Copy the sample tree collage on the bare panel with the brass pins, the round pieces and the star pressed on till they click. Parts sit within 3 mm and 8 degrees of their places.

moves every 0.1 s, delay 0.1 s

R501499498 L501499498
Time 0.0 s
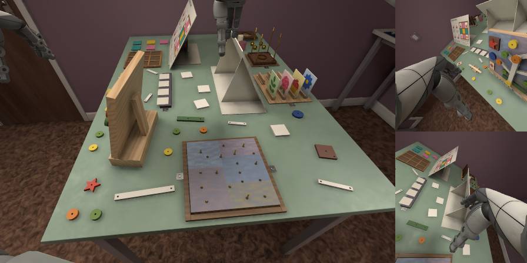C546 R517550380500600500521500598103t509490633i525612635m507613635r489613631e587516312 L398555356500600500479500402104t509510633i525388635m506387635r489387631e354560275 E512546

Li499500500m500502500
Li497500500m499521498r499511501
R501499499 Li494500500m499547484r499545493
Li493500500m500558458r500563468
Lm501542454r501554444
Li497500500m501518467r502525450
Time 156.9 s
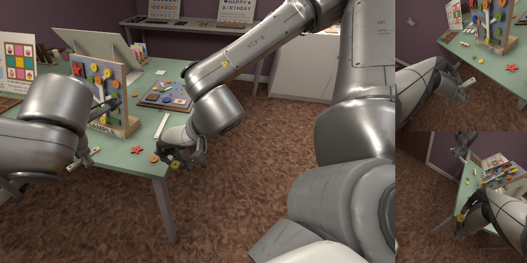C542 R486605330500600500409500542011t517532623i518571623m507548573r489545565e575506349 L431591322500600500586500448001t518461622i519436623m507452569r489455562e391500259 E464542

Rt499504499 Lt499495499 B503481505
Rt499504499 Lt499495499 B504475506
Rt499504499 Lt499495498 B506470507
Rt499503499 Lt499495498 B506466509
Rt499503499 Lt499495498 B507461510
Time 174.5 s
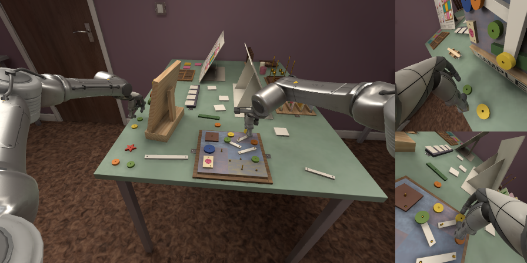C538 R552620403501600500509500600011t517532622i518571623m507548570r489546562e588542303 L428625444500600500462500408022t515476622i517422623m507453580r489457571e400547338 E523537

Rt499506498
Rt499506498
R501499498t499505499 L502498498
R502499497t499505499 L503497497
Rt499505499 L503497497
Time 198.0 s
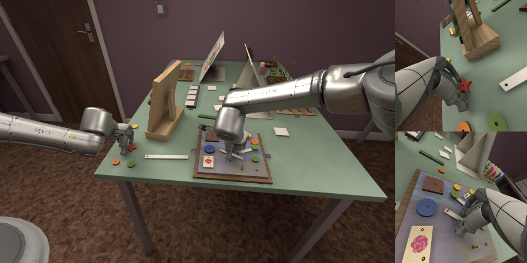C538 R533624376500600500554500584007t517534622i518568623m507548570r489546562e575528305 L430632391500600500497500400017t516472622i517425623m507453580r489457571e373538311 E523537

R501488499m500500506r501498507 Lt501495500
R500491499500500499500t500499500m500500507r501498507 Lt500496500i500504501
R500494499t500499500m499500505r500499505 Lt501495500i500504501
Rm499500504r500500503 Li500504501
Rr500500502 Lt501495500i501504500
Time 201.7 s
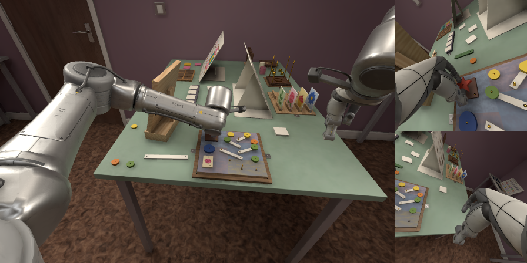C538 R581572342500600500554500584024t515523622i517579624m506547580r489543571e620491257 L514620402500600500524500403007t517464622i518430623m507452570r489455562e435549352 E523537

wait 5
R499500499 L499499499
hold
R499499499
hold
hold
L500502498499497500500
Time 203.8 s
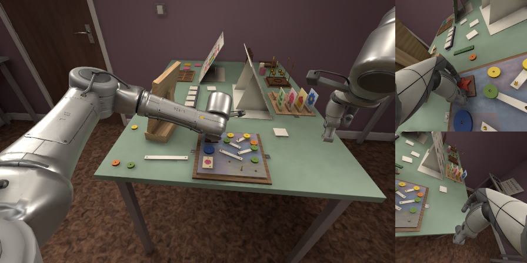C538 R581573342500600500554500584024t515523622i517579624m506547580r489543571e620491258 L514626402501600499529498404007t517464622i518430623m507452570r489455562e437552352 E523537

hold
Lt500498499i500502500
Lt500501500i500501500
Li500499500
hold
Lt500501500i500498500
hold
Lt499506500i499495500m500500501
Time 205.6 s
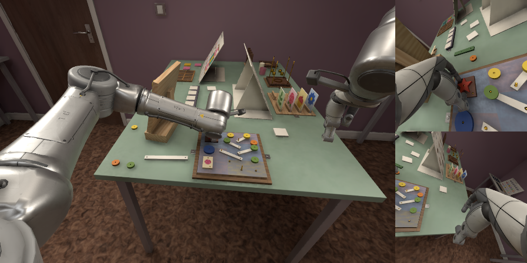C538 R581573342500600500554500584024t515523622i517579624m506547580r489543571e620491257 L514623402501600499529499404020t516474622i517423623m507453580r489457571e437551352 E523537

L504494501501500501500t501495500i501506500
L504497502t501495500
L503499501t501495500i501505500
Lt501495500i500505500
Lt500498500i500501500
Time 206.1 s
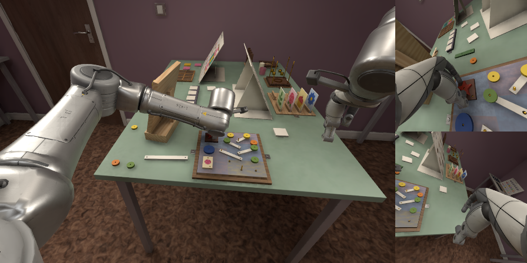C538 R581573342500600500554500584024t515523622i517579624m506547580r489543571e620491257 L515622403500600500529500404008t517466622i518431624m507453580r489457571e438550352 E523537

Lt500495499i500504499m500500498r500499498
Lt500499500i500502500m500500501r500499500
Lt500497499i500503499m500501500
L499500499t500498500i500501500m500500501r500500501
Lt501496500i501504500
L500501499
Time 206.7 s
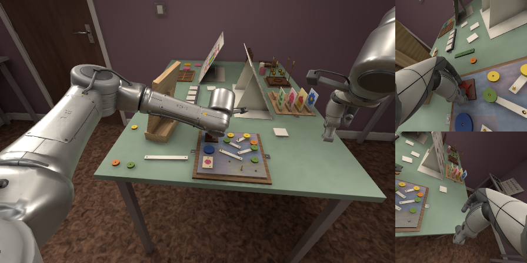C538 R581573342500600500554500584024t515523622i517579624m506547580r489543571e620491257 L515622403500600500529500404002t518462622i519434623m507453580r489456571e438551352 E523537

Lt500496500i500504500m500500501
Lt501496500i500504500
L500500499t501496500i500504500
L500501499t501496500i501505500
L499501499t501496500i501505500
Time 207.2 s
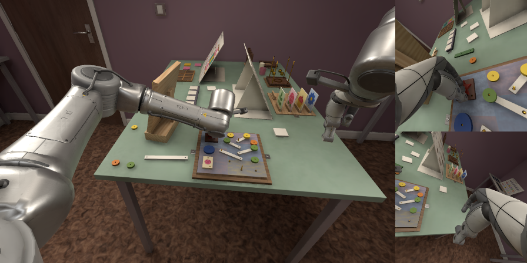C538 R581573342500600500554500584024t515523622i517579624m506547580r489543571e620491257 L515623403500600500529500404000t519456622i519441624m507453580r489456571e439551353 E523537

L499503499i500505500
L500505499i500502499
L500509498t500497499i500503499m500500497r500500498
L500513498t500496499r500500497
L499516498t501494498i501505498m500500496r500500497
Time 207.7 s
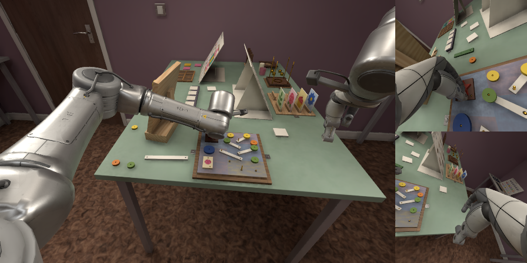C538 R581573342500600500554500584024t515523622i517579624m506547580r489543571e620492258 L515624404500600501529501404000t519455622i520442623m507453578r489456569e439552353 E523537

L499519498t501492497i501507497m500500497r500500497
L499520498t501492498m500500497r500500497
Lt501492499i501507499m500500497r500500497
Lt501492499m500500497r500500497
hold
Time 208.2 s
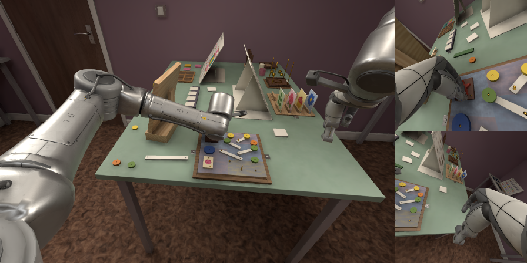C538 R581573343500600500554500584024t515523622i517579624m506547580r489543571e620492260 L516625405501600502529501404000t519455620i520443621m507453573r489456564e439554354 E523537

Lt501492499m500500497r500499497
L499512498e504501501
L500499498t501492499m500500497r500499498
L497488496t501492499m500499497r500499498
L491480494t500493498
L480477489500501500500t500495498i501505498m500499500r500499500
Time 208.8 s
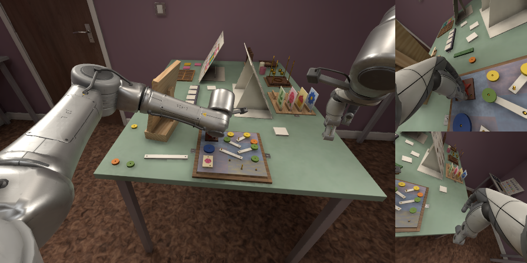C538 R581573342500600500554500584024t515523622i517579624m506547580r489543571e619491257 L514621402500600500529500404000t519454622i519443623m507452569r489454561e436548352 E523537

L466482483500502500500t498506499i499495499m500500502r500501504
L457490480500503500500t497518500i498484500m500501508r500503507e458488489
L454496480500503500500t496521500i497480500m500501506r500503508
L454499479499503500500r500501506
L453500478499503501500m499500506r500500504
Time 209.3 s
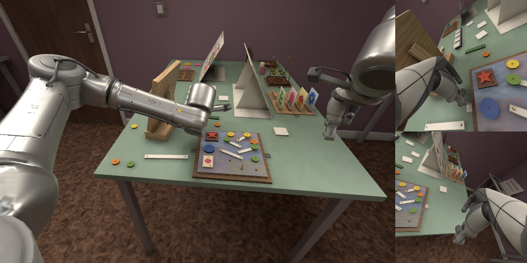C538 R581572342500600500554500584024t515523622i517579624m506547580r489543571e620491257 L496615394500600501525501403016t516472622i517426623m507453575r489457568e415543346 E523537

L452499478499503501500
L453499478
L454500478499502500500e460490473
L454500479500503500500
L454501479500503500500
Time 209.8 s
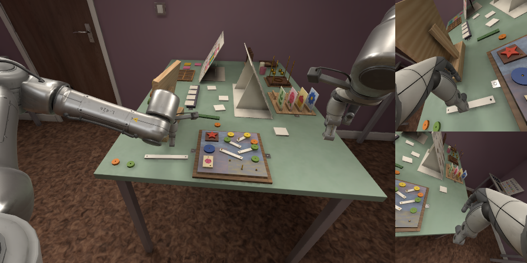C538 R581572342500600500554500584024t515523622i517579624m506547580r489543571e620491257 L469615382500600500519500402022t515476622i517422623m506453580r489457571e391539331 E523537

L454502478499503500500
L455503479
L455505479500502500500
L459509480500502501500
L465513483500502501500
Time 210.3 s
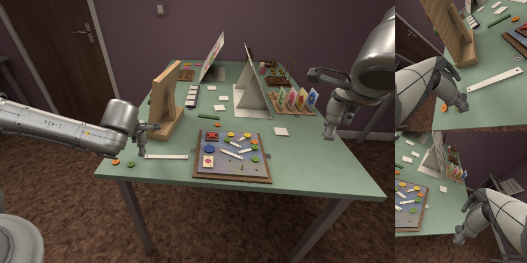C538 R581572342500600500554500584024t515523622i517579624m506547580r489543571e620491257 L448618373500600500515500401022t515476622i517422623m506453580r489457571e374534311 E523537

L475515488500502500500
L487514493
L495511496
L499506498
L500502499
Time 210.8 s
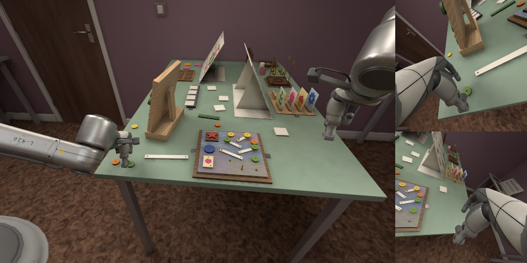C538 R581572343500600500554500584024t515523622i517579624m506547580r489543571e620491258 L439625368500600500513500401022t515476622i517422623m506453580r489457571e370534306 E523537

hold
hold
hold
L501507499500501500500
L501515499
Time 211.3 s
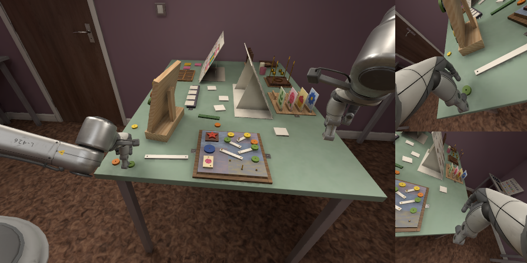C538 R581572343500600500554500584024t515523622i517579624m506547580r489543571e620491258 L439626368500600500513500401022t515476622i517422623m506453580r489457571e371535306 E523537

L501516499
L501511499
L500508499
L500505499
hold
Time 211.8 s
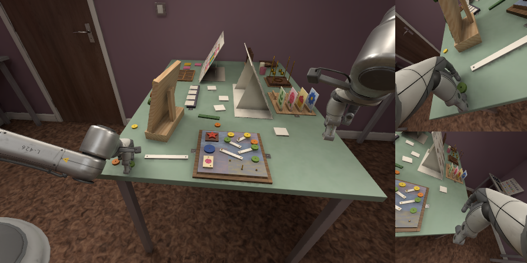C538 R581572343500600500554500584024t515523622i517579624m506547580r489543571e620491258 L439632369500600500512500401022t515476622i517422623m506453580r489457571e371538309 E523537

L501502498i500500501
Lt500498500i500501501
Lt501495500i501504501
hold
Lt501496500i501504500
Lt500496500i500504500
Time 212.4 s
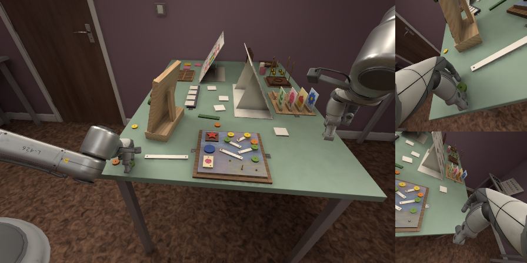C538 R581572343500600500554500584024t515523622i517579624m506547580r489543571e620491258 L439632369500600501512501401016t516471622i518425623m506453580r489457571e371538309 E523537

Lt501496500i500504500
Lt501496501i500504501
Lt500496500i500504501
Lt500499500i500500501
Lt500497499i500503499m500500498r500499499
Lt500497499i501504499m500500496r500500497
L500502498t500495499i501505499r500500497
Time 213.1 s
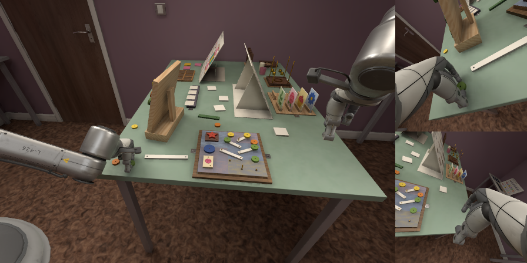C538 R581572343500600500554500584024t515523622i517579624m506547580r489543571e620491258 L439632369500600501512501401011t517467622i518427623m506453579r489456570e371538309 E523537

Lt500496499m500500497r500500497
Lt500496499m501500497r500500497
Lt500496499m501500497r500500497
L501500498t500496499m500500497r500500497
L501494498t500496499m500500497r500499497
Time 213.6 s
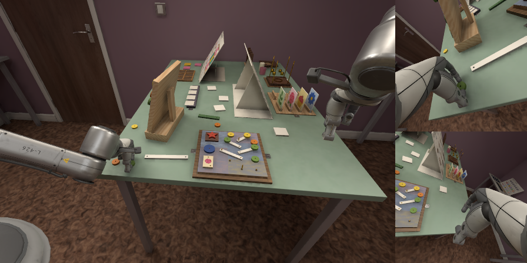C538 R581572343500600500554500584024t515523622i517579624m506547580r489543571e620491258 L439632369500600501512501401010t517467622i518427623m507453574r489457565e371538309 E523537

L503486498
L510476498500499500500t500496499i500505499m500499498r500499498
L518469498500498500500
L532471499500497501500e515497521
L544476500500496501500e525502535
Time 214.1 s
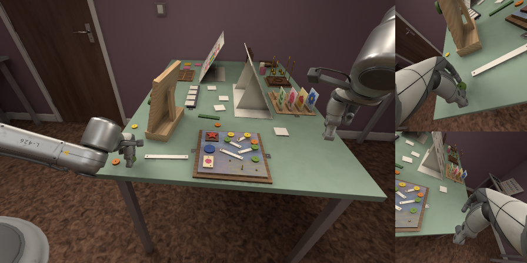C538 R581572343500600500554500584024t515523622i517579624m506547580r489543571e620491258 L444622369500600500514500401011t517467622i518428623m507452571r489455562e374535311 E523537

L552483500500495500500
L554489499499495500500
L555493498500495500500
L555495498500495501500e551510545
L555496499500495500500e554508540
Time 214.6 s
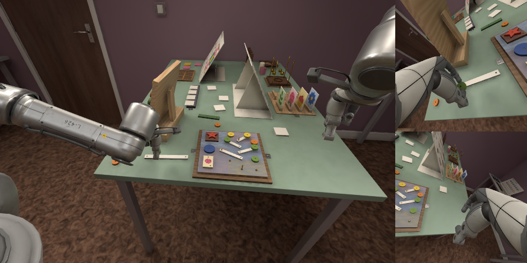C538 R581572342501600500554500584024t515523622i517579624m506547580r489543571e620491257 L471616369500600500523500403011t517467622i518428623m507452570r489455562e394540333 E523537

L555498499500495500500e557508536
L555499498500495500500t500496499i501505498m500500499r500499500e558510532
L555499498501495500500e561508527
L554499499501495500500
L554499499500495500500
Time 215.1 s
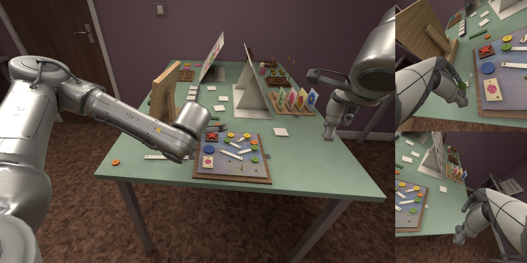C538 R581572342500600500554500584024t515523622i517579624m506547580r489543571e620491257 L499616369500600500532500405011t517467622i518428623m507452570r489454562e424544349 E523537

L555498499500495500500
L553501498500496500500
L546503499501496500500e551505505
L537506499501497499500
L524507499501497499500
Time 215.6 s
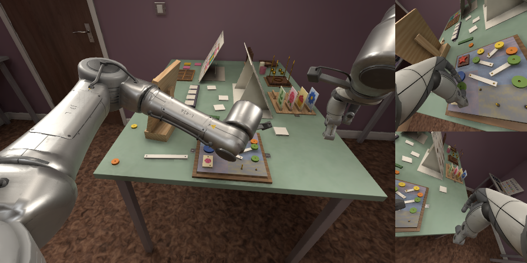C538 R581572342500600500554500584024t515523622i517579624m506547580r489543571e619491257 L525616369499600500540500408011t517467622i518428623m507452570r489454562e451547353 E523537

L513509499
L505506499500499500500
L500503499
hold
L499500499
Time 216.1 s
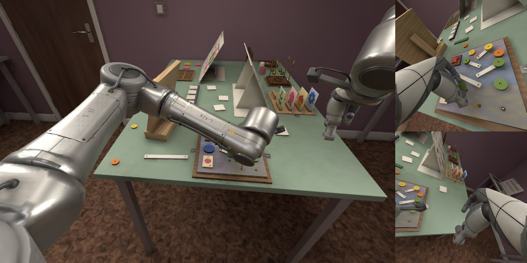C538 R581572342500600500554500584024t515523622i517579624m506547580r489543571e619491257 L530620369499600500542500409011t517467622i518428623m507452570r489454562e455550353 E523537

hold
hold
hold
L500507499501500499500
L500513499
L499512500
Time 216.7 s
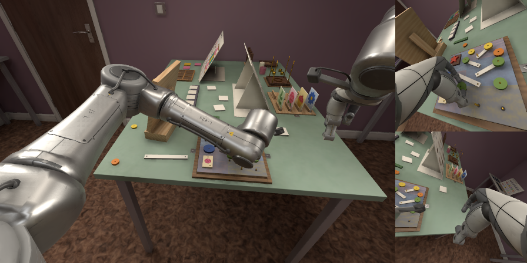C538 R581572342500600500554500584024t515523622i517579624m506547580r489543571e619491257 L531623369500600500542500409011t517467622i518428623m507452570r489454562e455552353 E523537

L499506500
L499503500
L498503500
L498504500
L499505499t500497499i500503499
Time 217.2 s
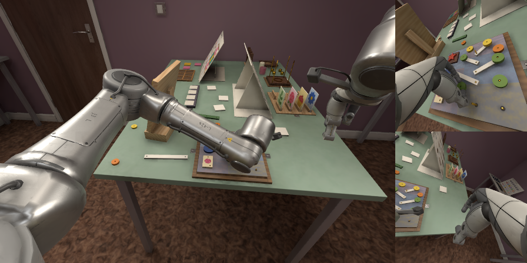C538 R581572342500600500554500584024t515523622i517579624m506547580r489543571e619491257 L530626369500600500542500409011t517467622i518428623m507452570r489454562e455554353 E523537

L500503499t500499500i500501500
Lt500501500i500499500
hold
Lt500501500i500499500
Lt500501500i500499500
Lt500503500i500497500
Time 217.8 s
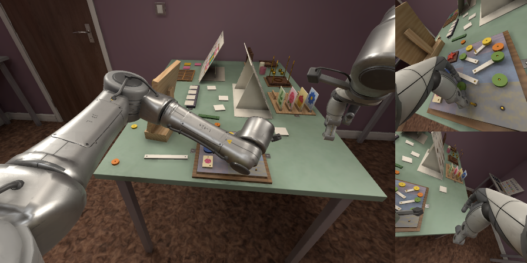C538 R581572342500600500554500584024t515523622i517579624m506547580r489543571e619491257 L530627369500600500542500409013t516469622i518427623m507452570r489454562e455555353 E523537

Lt499504500i499496500
hold
hold
Li500498500
hold
L500497499
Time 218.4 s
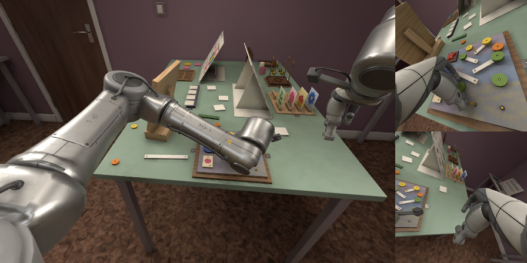C538 R581572342500600500554500584024t515523622i517579624m506547580r489543571e619491257 L530627369500600501542500409019t516473622i517422623m507452570r489454562e455555353 E523537

L500496499
L499494499t500501500m500500502r500501501
L499492499t500502500i500501500m500501506r500502505
L499491500499500500500t500498500m500501510r500502509
L499493500t501495500i500505500
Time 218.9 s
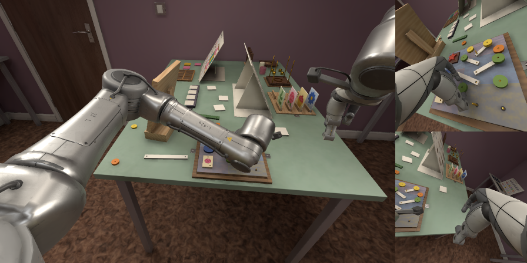C538 R581572342500600500554500584024t515523622i517579624m506547580r489543571e619491257 L530624369500600500542500409020t516474622i517422623m507453575r489456567e455553353 E523537

L498496500i501507501
L498499499t501495500i501510501
Lt501496500i501505500
L499500499t500499500i500501500
Lt500496499i500504498m500500499r500500499
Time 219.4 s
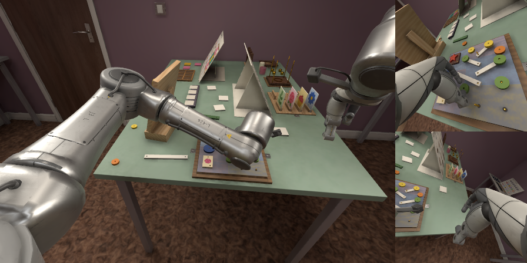C538 R581572342500600500554500584024t515523622i517579624m506547580r489543571e619491257 L530623369500600500542500409009t517467622i518431624m507453580r489457571e454553353 E523537

Lt500499500i500502500m500500501r500500501
Lt500498499i500502499m499500500r499500500
Lt500500501i500500501m500500501r500500501
L500500499t500496500i500504500
L500501499
Lt501495500i501505500
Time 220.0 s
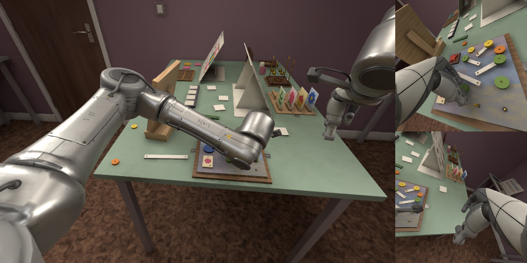C538 R581572342500600500554500584024t515523622i517579624m506547580r489543571e619491257 L530624369500600500542500409001t518462622i519436624m507453580r489457572e454553353 E523537

L499501499t501496500i501505500
L499501499t501496500i501505500
L499502499t500496500i500505500
L500504499t501496500i500505500
L500507499t500499500i500502500
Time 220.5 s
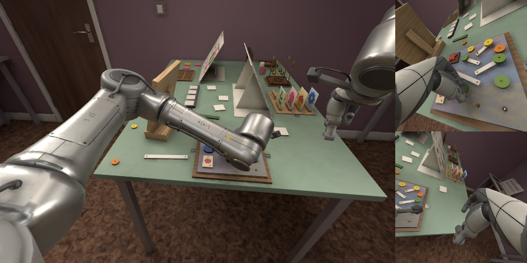C538 R581572342500600500554500584024t515523622i517579624m506547580r489543571e620491257 L530625369500600500542500409000t518457622i519443623m507453580r489457572e454554354 E523537

L500511498t500497499i500503499m500500499r500500499e505505500
L499515498t501494498i501505498m500500497r500500497
L499517498t500492498i501507498m500500496
L499519499499500501500t500493498r500500497
L499519499i501506499m500500497r500500497
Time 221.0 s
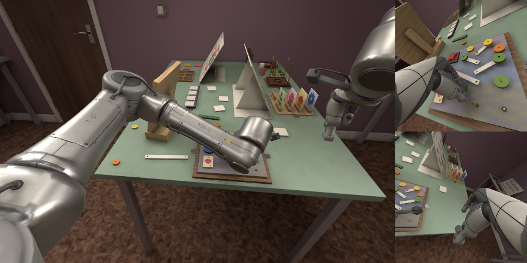C538 R581572343500600500554500584024t515523622i517579624m506547580r489543571e620492259 L530626371501600501542501409000t519456620i520444621m507453576r489457569e455555355 E523537

L499519499m500500497r500500497
hold
Lt500493500m500500497r500500497
L499516499
L499505499t500493500m500500497r500499497
L498492499
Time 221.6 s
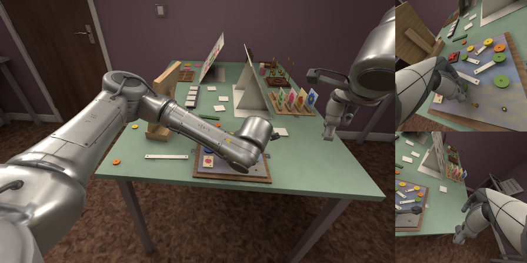C538 R581573343500600500554500584024t515523622i517579624m506547580r489543571e620492259 L530626370501600500542500409000t519456620i520445621m507453572r489456563e455554355 E523537

L493481499t500493499m500500497r500499498
L484472499t501493498i501505498e485479500
L467474498t500500499i500499499m500500501r500500501
L452482499500501500500t498512501i498487501m500500507r500501506
L444492500t497520501i497480501m500502508
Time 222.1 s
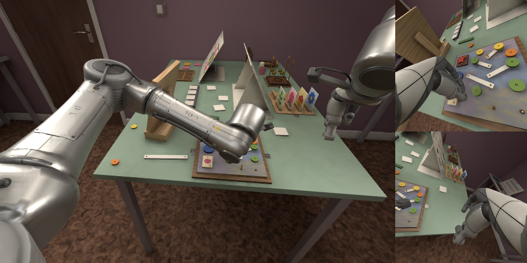C538 R581572342500600500554500584024t515523622i517579624m506547580r489543571e619491257 L517616369500600500542500409000t518458621i520441623m507453571r489456564e441546353 E523537

L442497501t497518501i497481501m499501508r500501506
L442499501m499499505r500500505e446493486
L442500501500501501500e445490482
L443499500
L443499500
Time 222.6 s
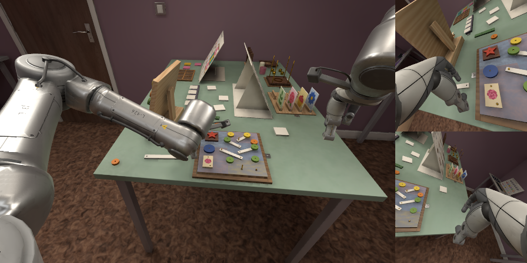C538 R581572342500600500554500584024t515523622i517579624m506547580r489543571e620491257 L488615370500600500540500409022t515476622i517422624m506453580r489456571e411542344 E523537

L443500500
L443500501500501501500
L443500501
L443500500e457487461
L443501500500500500500
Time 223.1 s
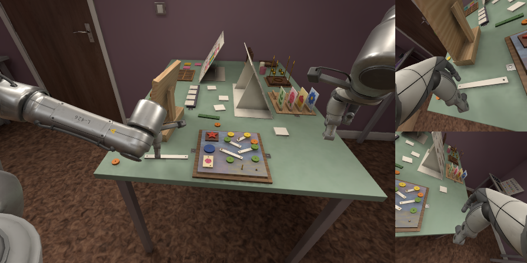C538 R581572342500600500554500584024t515523622i517579624m506547580r489543571e620491257 L455616371500600500539500408022t515476622i517422624m506453580r489456571e385538326 E523537

L443502500500501500500
L443505500
L446507501
L455511500
L466513500500500500500
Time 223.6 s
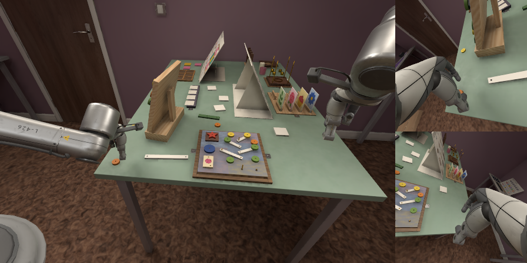C538 R581572343500600500554500584024t515523622i517579624m506547580r489543571e620491258 L430619371500600500538500408022t515476622i517422624m506453580r489456571e370532304 E523537

L479513499
L489512499
L496508499
L500503499
L501500499
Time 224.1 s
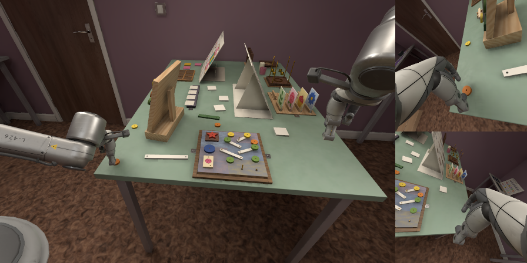C538 R581572343500600500554500584024t515523622i517579624m506547580r489543571e620491257 L423625371500600499538499408022t515476622i517422624m506453580r489456571e369532302 E523537

hold
L500499499
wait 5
L501499499
hold
hold
hold
L501507499500501500500
L501515499
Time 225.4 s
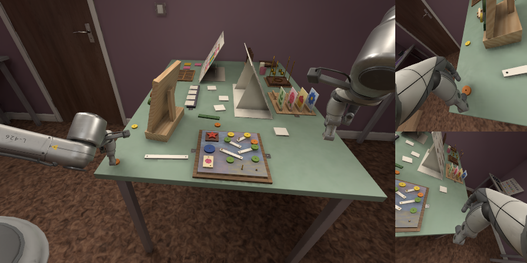C538 R581572343500600500554500584024t515523622i517579624m506547580r489543571e620491258 L424626371500600499538500408022t515476622i517422624m506453580r489456571e369533302 E523537

L501516499
L501512498
L500508498
L500505498
L500503499
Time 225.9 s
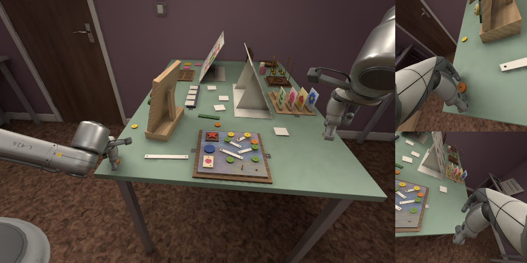C538 R581572343500600500554500584024t515523622i517579624m506547580r489543571e620491258 L424632371500600500538500407022t515476622i517422623m506453580r489456571e369535305 E523537

hold
hold
Lt500496500i500503501
Lt501495500i500504501
Lt501495500
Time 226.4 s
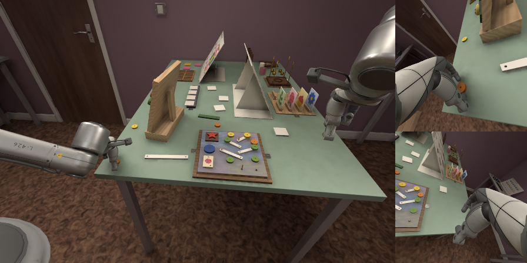C538 R581572343500600500554500584024t515523622i517579624m506547580r489543571e620491258 L423632372500600500538500407018t516473622i517424623m506453580r489456571e369535305 E523537

Lt501495500i501504501
Lt501495500i501504500
Lt501495500i501504500
Lt501495500i500504500
Lt500499500i499501501
